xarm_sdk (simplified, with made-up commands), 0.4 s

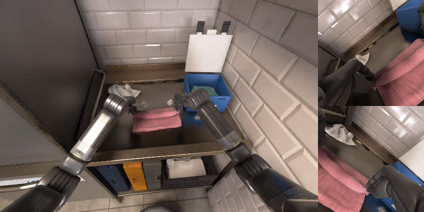R 569 -155 933, 11 7 -99, 99 11 12, 0, tips 14 42 125, 22 51 126, 2 49 125, -13 47 122, -27 49 110. L 568 77 931, 11 -6 -99, -99 9 -12, 0, tips 16 -41 125, 23 -54 127, 8 -51 127, -12 -47 122, -28 -49 110. Base. Head -6 46. Camera 73 -8 1476, 69 -7 -72, -10 -100 0
right.set_servo_cartesian([569.1, -154.8, 932.7, 173.3, -3.0, 97.0])
right.set_gripper_position(0)
right.move_thumb(13.9, 41.6, 124.7)
right.move_index(21.7, 50.7, 125.8)
right.move_middle(1.6, 49.5, 125.4)
right.move_ring(-12.8, 47.2, 122.0)
right.move_little(-27.4, 48.9, 109.5)
left.set_servo_cartesian([568.4, 76.7, 931.1, -173.2, -2.9, -95.3])
left.set_gripper_position(0)
left.move_thumb(16.3, -40.6, 125.0)
left.move_index(22.9, -53.6, 126.6)
left.move_middle(7.7, -50.8, 127.0)
left.move_ring(-12.5, -46.6, 122.0)
left.move_little(-27.9, -49.4, 109.6)
base.move(0.0, 0.0, 0.0)
head.move(-5.6, 45.7)

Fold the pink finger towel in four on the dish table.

right.set_servo_cartesian([531.1, -157.8, 927.7, 177.1, -3.0, 97.1])
right.move_thumb(19.9, 78.1, 104.5)
right.move_index(18.6, 28.6, 115.1)
right.move_middle(4.6, 39.0, 119.6)
right.move_ring(-12.7, 47.6, 122.0)
right.move_little(-27.4, 49.2, 109.5)
left.set_servo_cartesian([528.5, 74.4, 927.0, -176.9, -2.9, -95.1])
left.move_thumb(19.8, -78.4, 104.4)
left.move_index(18.6, -29.9, 115.1)
left.move_middle(4.8, -37.4, 119.4)
left.move_ring(-12.5, -46.5, 122.0)
left.move_little(-27.8, -49.7, 109.6)
base.move(0.0, -0.2, 0.0)
head.move(-5.6, 45.8)
